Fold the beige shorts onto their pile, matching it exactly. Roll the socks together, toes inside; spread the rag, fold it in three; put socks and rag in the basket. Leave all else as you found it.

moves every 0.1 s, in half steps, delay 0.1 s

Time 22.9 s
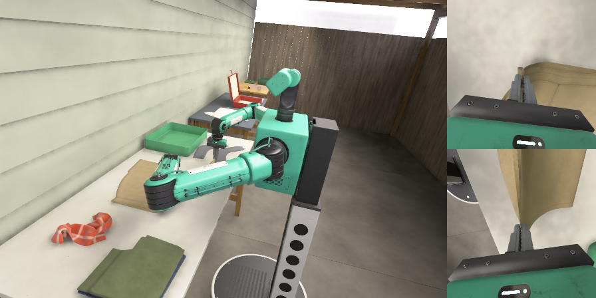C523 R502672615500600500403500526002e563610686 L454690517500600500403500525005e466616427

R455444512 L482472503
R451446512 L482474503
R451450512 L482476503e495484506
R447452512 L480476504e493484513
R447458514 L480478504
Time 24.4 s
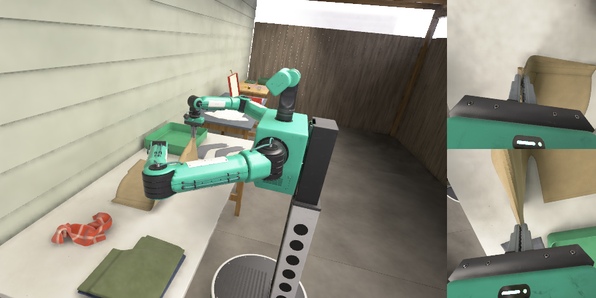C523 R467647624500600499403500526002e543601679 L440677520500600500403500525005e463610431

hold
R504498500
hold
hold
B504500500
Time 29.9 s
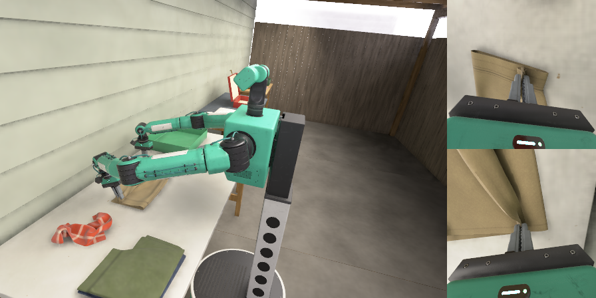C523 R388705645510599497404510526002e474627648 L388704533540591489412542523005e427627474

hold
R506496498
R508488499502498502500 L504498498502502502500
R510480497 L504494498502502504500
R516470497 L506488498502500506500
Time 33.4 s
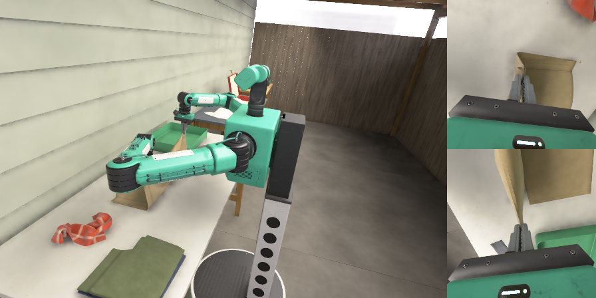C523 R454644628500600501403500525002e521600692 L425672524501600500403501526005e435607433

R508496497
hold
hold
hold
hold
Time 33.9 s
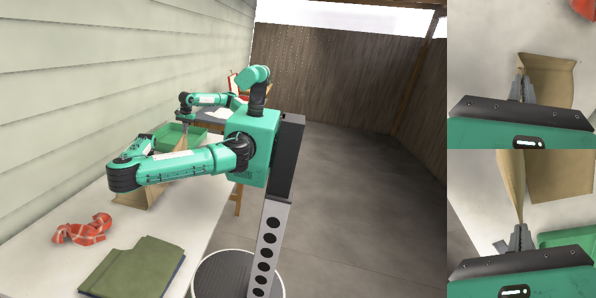C523 R454643628500600501403500525002e522600692 L425672524500600500403500526005e435607432

R494502500 L498500500
R484508503 L492502501
R478514506498500500500 L488502503
R474518506 L486504503
R472520506 L486504503
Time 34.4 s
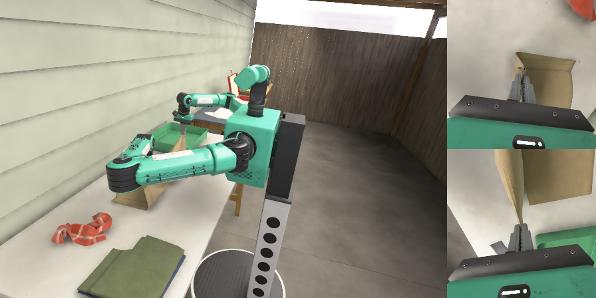C523 R450646629500600500403500525002e520601691 L423673525500600500403500526005e434608434

R470522506 L484506501
R471524508 L482508503
R469524509 L480510504
R467526509 L480510504500500500500
R465528509 L480512506500500498500
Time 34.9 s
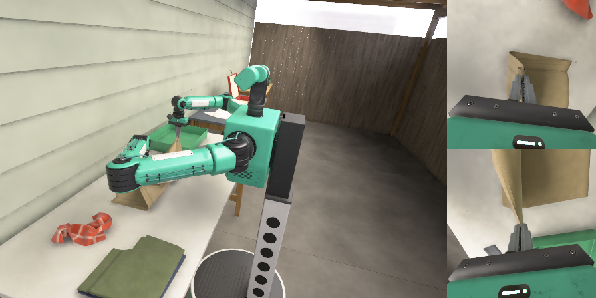C523 R441653631500600499403500525002e515604689 L417675526501600500403501526005e434609435

R465530509 L478514506e493500515
R465528509 L478514506500500498500
R467528509500500500500 L478512504500500498500
R467530509 L480514504500500498500
R465530509 L478516506500500498500
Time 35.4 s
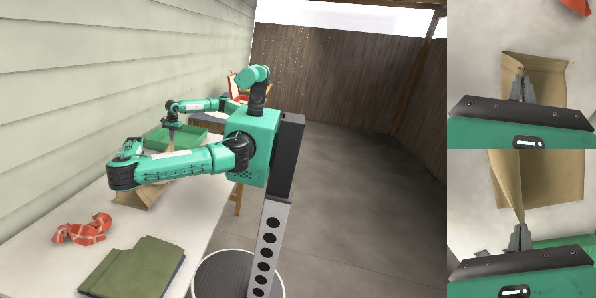C523 R432662634501600499403501525002e510608686 L411679528504600499403504526005e432610439

R465530509500500500500 L478516506498500496500
R467530509 L478516504498500496500
R467530509 L480516504500500494500
R467530509500500498500 L480516504500500494500
R467530509 L480516504498500494500
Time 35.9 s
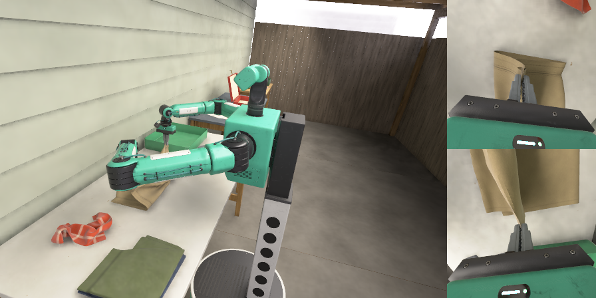C523 R422670636502600499403502525002e504611682 L405684529509600498404509526005e431613444

R466530507 L480518506498500494500
R467530509500500500500 L480518506497500492500
R469530509500500498500 L482518505499500492500
R469530509 L482520503499500492500
R467530509 L482520503497500492500
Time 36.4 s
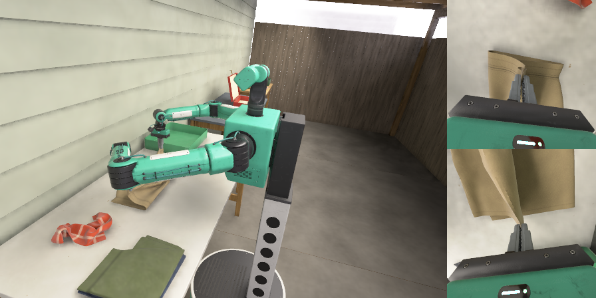C523 R413679639504600498403504525002e497615677 L400690531516599496405517526005e429617450

R467530509500500498500 L482518503497500490500
R469530509 L482518503497500490500
R469532509500500498500 L484520503497500490500
R469532509 L486520503497500490500
R468532507500500498500 L486518503497500490500
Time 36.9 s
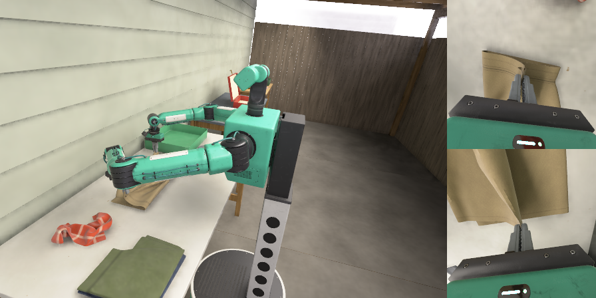C523 R404688641506600498403507525002e490619670 L395695532525597494407526525005e428620458

R469530509 L484518503497500490500
R469530509 L486520503497500490500
R471532508502500498500 L488520503497500492500
R470532506 L490516501497500492500
R472528506500500498500 L490516501497500492500
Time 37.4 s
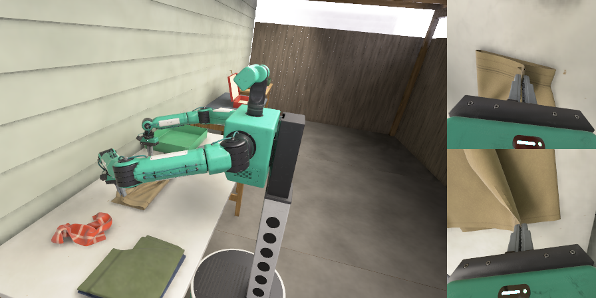C523 R395697643509600498404509525002e482623661 L391701533534594491409535524005e427624466

R474526506 L492516501497500492500
R478524506500500500500 L496514500497500492500
R480522506 L496512500498500494500e499506534
R484520505 L498510500498500494500
R488516503500500498500 L498508500
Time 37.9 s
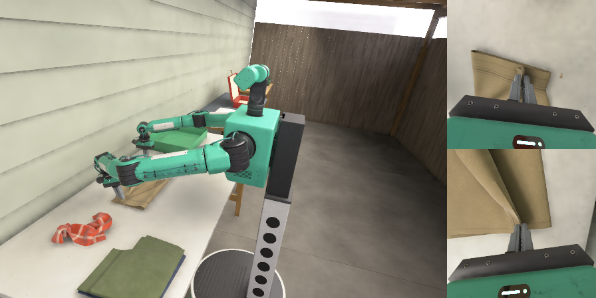C523 R389704645509600497404510525002e476627651 L389704533540591490412541523005e427626473

R494508502 L500506500500500498500
hold
hold
hold
hold
hold
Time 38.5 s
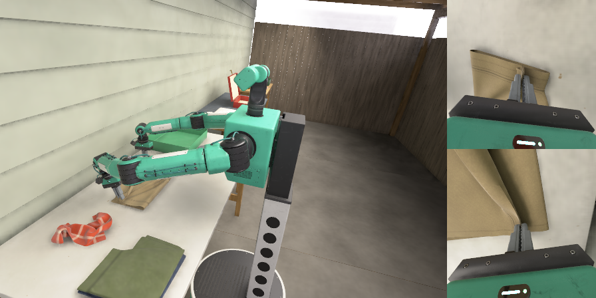C523 R388705645510599497404511525002e474627648 L389705534541591490412542523005e427627474

R500496500502500502500 L502500498
R498496502
R496496502500500504500
R494496502500500504500
R494496502502500506500 L500498498498500500500
R492496503502500506500
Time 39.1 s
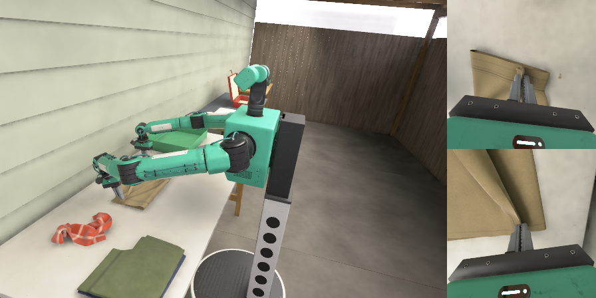C523 R387705646508600497404508525002e474627648 L389705533541591490412542523005e427627474

R492496505502500506500
R490496503502500506500 L500498498
R490496503502500506500
R492496505502500506500 L500498498
R494496504
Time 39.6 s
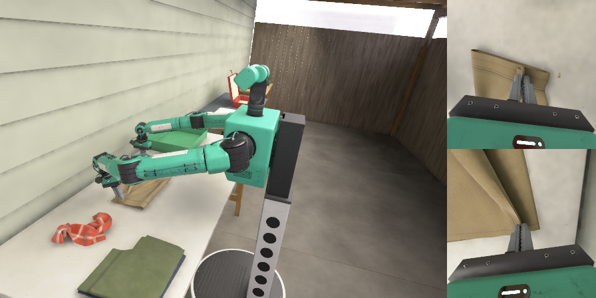C523 R384705647503600499403503525002e474627648 L388705534541590489412543523005e427627475

R494496504502500504500 L502498498
R494496502502500504500 L502498498
R498496504502500504500
hold
R502498504 L502498498
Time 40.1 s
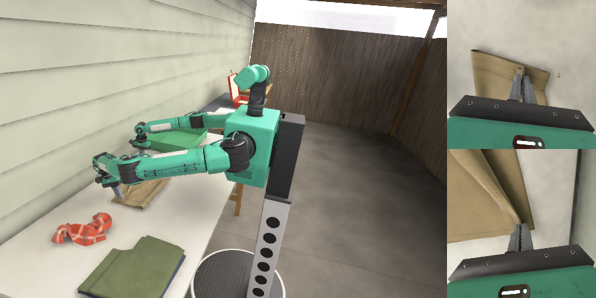C523 R382704647500600500403500525002e473627647 L388704534541591489412543523005e427627475

hold
hold
hold
R508498499500502500510 L502498500500500500510
R510498497500502500522 L502496502500500502519
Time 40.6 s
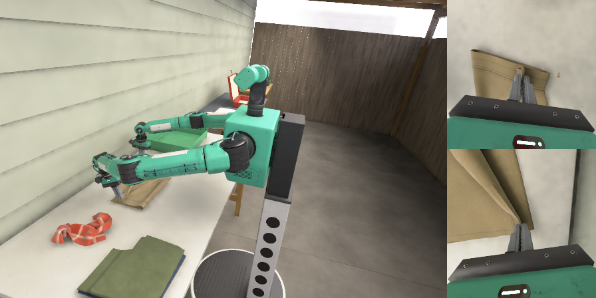C523 R381704647500600500403500525007e473627647 L388704534541591489412542523005e427627475

R508498495 L502496502
R504496496500500500506 L498494500500500500506
R500496498 L494494500
R494498500 L490496503
R490498503 L482496505
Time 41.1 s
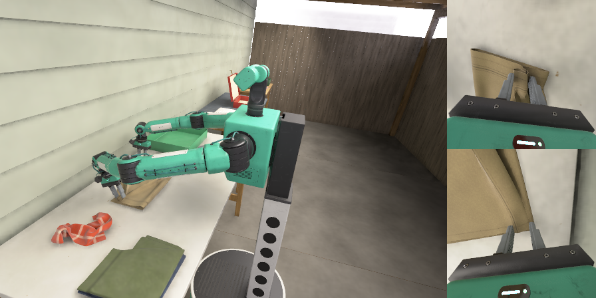C523 R382704647500600500403500526030e473627646 L387704534541591489412542523030e427627476

R490494503 L476494506
R492490501 L473492508
R494488502 L470490506
R496482500 L471488508
R500476500502500502503 L471484508498502502503
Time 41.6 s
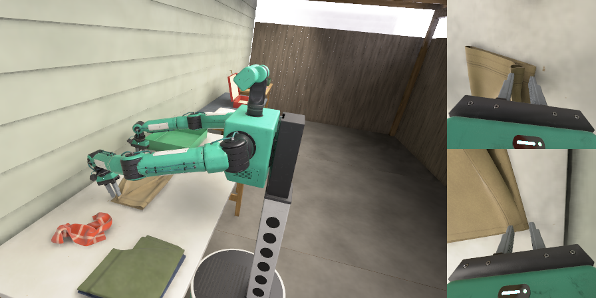C523 R378703648500600500403500526030e470626641 L380702536541591489412543523030e427627487

R504476498 L480482506500502504500
R508478497500500500503 L492480505500500506503
R509474493 L496478500503498510500
R509470489500500500503 L496474502503500510503
R511466491 L496468504503500512500
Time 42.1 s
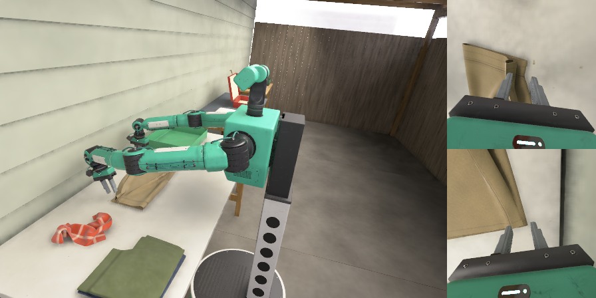C523 R378697647500600500403500526039e471623646 L375698538537593490410538523039e427623487

R511466493500498500503 L499466508503500514503e494474478
R511464493500496500500 L498462506505500514500
R513462491500492500503 L500462506505500516503
R513464489500488500500 L506464505503494516500
R513468491500488500503 L513466507501488514503
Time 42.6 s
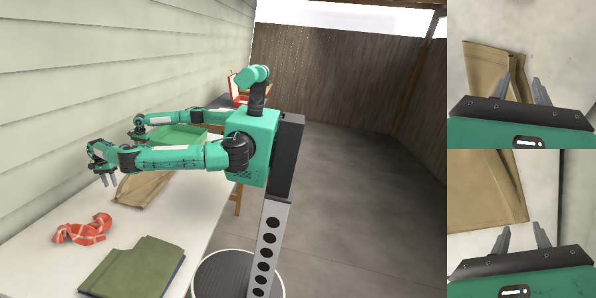C523 R381688646500600501402500522045e474618652 L374689540524597493406525524045e425616477

R513470491500488500500 L517468507503486514500
R515470493500488500500 L519470507503486516500
R515474491498486500500 L523474506503486514500
R515476491498488500500 L527476506501486514500
R513480493500490500500 L526478504501486512500
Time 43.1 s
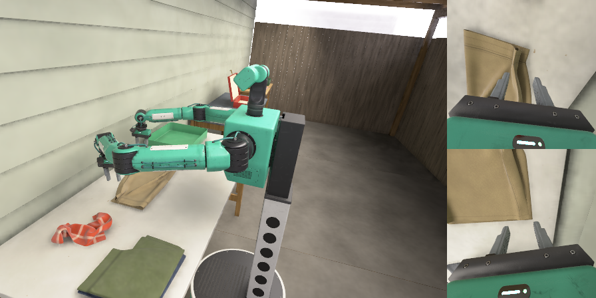C523 R383681644499600500401499510048e477615657 L379682542512599497401512512048e425612467

R511482493500490500503 L526480504501488512503e501480482
R512484495500490500500 L526484504503488510500e501484484
R510484495500492500500 L524484502503490510500
R510488495500494500500 L520488502501492508500
R508490495500494500500 L516490503500494506500
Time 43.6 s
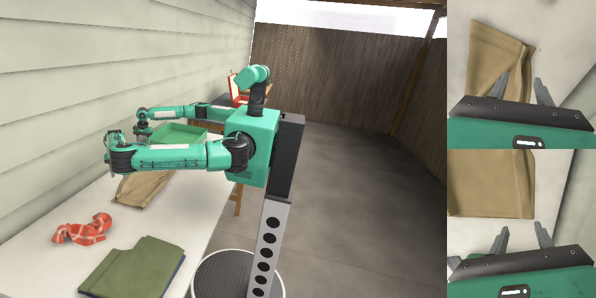C523 R386677642499600501400499502051e479613660 L385678543501600500400501502051e425608461

hold
hold
hold
R504498496500496500500 L506500498500494500500
R503498492500490500500 L508504497500488500500
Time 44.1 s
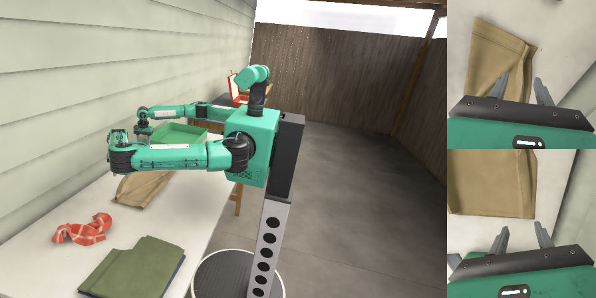C523 R386677642499600500400499500051e479613660 L386677543500600500400500499051e426608460

R505500490500486500500 L510506495500484500500
R505500488500484500500 L510510495500482500500
R505500486500480500500 L512512495500478500500
R505500484500476500500 L514514495500474500500
R505502482500474498500 L513514493500470500500
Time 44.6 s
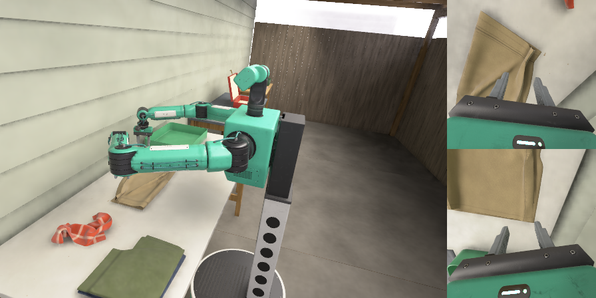C523 R387677639499600500401499485051e479613660 L388680542500600500402500482051e426609459

R505502482500474498500 L515516493500468500500
R504502480500472500500 L515518493500468500500
R506502479500470500500 L515520493500466500500
R506502479500468500500 L513522493500464500500e502510498
R506502477500468500500 L511524493502464500500e502512498
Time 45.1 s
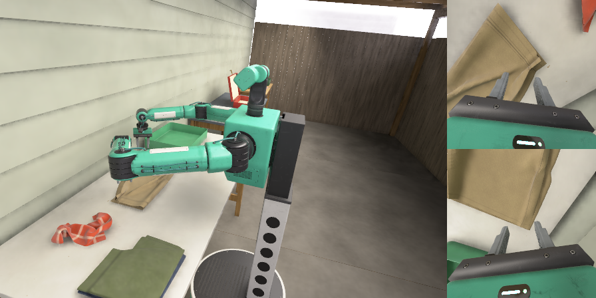C523 R387678634500600500408500460051e478614659 L392685541500600499411500454051e427612456

R506502477500466500500 L511526493502464500500e502514498
R506502477500466500500 L511528493500464498500
R504502478500466500500 L509528493500464498500
R504502478500466500500 L508528495500464500500
R506502477500466500500 L506528496500468502500
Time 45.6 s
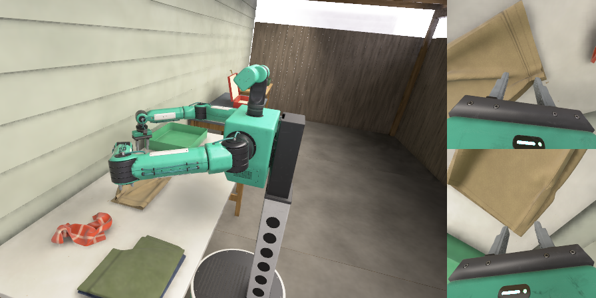C523 R388680628500600500425500434051e477614658 L394693539501600500431501427051e427616455

R506502477500468500500 L504530496500474500500
R506502477500468500500 L502530494500478500500
R506502477500468500500 L500528496500478500500
R504502480500470500500 L502526496500480500500
R505502482500472500500 L502522498500484500500
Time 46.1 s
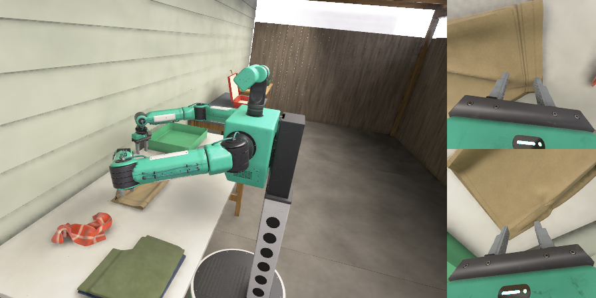C523 R389681623500600500448500415051e477615656 L394701538501600500450500413051e428621455

R505502484500474500500 L502518498500488500500
R505502486500476500500 L500514498500490500500
R505500486500480500500 L496506500e499498508
R505500488500482500500 L492500503
R505500490500486500500 L488498503500500502497
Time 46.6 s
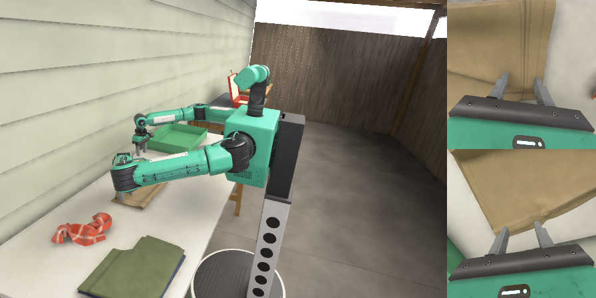C523 R390681618500600500468500405051e476615655 L393705538501600500458500409051e428622457

R503500494500488500500 L484500503
R502498496 L480500506
R502498498 L478500506500500500509
L476500506
L475500508
